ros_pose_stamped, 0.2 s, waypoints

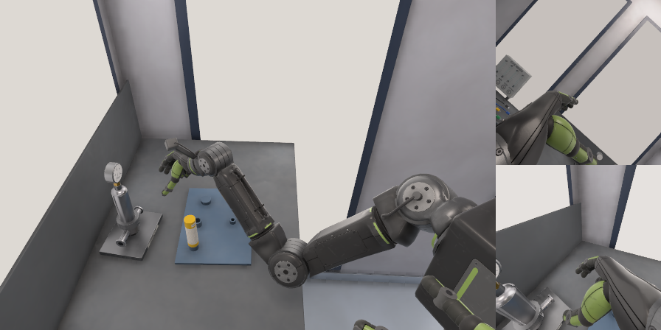R 438 -701 142, 60 -18 -78, -28 -96 1, 73, tips 15 3 124, 24 90 125, 6 91 125, -10 40 66, -21 39 59. L 353 -23 504, 17 -98 -2, -96 -16 -23, 96, tips 15 12 123, 21 -106 124, 4 -106 125, -13 -107 122, -28 -104 102. Base. Camera 567 83 851, -33 -68 -65, -90 44 0
right_pose: {position: {x: 0.4384, y: -0.7011, z: 0.1420}, orientation: {x: 0.934, y: -0.131, z: 0.329, w: 0.052}}
right_gripper: {position: 0.0725}
right_thumb: {thumb_x: 0.0147, thumb_y: 0.0029, thumb_z: 0.1238}
right_index: {index_x: 0.0242, index_y: 0.0899, index_z: 0.1251}
right_middle: {middle_x: 0.0064, middle_y: 0.0909, middle_z: 0.1251}
right_ring: {ring_x: -0.0098, ring_y: 0.0402, ring_z: 0.0657}
right_little: {little_x: -0.0214, little_y: 0.0392, little_z: 0.0594}
left_pose: {position: {x: 0.3528, y: -0.0226, z: 0.5037}, orientation: {x: 0.490, y: -0.521, z: 0.584, w: 0.383}}
left_gripper: {position: 0.0960}
left_thumb: {thumb_x: 0.0150, thumb_y: 0.0120, thumb_z: 0.1231}
left_index: {index_x: 0.0211, index_y: -0.1057, index_z: 0.1242}
left_middle: {middle_x: 0.0040, middle_y: -0.1062, middle_z: 0.1253}
left_ring: {ring_x: -0.0126, ring_y: -0.1069, ring_z: 0.1215}
left_little: {little_x: -0.0282, little_y: -0.1044, little_z: 0.1022}
base: {forward: 0.0000, left: 0.0000, turn_left: 0.000}

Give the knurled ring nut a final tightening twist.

finished: true
